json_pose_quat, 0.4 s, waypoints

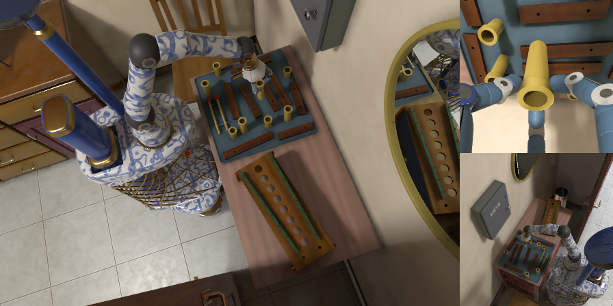R 531 19 219, 19 -3 -98, 44 90 6, 31, tips 0 -25 146, 20 12 146, -20 12 145. Base. Camera 345 -632 1400, -1 33 -94, 95 -29 -11
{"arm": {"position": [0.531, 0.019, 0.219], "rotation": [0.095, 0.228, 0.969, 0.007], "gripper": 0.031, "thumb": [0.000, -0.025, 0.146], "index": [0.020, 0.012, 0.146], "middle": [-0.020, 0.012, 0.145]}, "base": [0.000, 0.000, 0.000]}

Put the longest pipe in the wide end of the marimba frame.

{"arm": {"position": [0.531, 0.018, 0.219], "rotation": [0.094, 0.228, 0.969, 0.008], "gripper": 0.017, "thumb": [0.000, -0.016, 0.142], "index": [0.010, 0.005, 0.141], "middle": [-0.010, 0.006, 0.141]}, "base": [0.001, -0.062, 0.000]}
